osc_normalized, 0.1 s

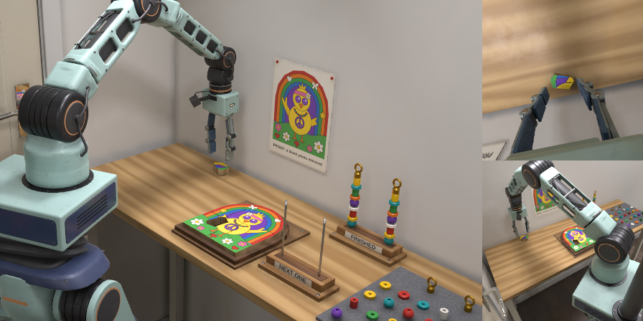R 641 -138 74, 4 -2 -100, 42 91 0, 63. Base. Camera -1116 -807 848, 87 30 -39, 34 -94 4

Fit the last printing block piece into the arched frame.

[0.003, 0.003, -0.044, 0.000, 0.000, 0.000, 0.09, 0.000, 0.000, 0.000]
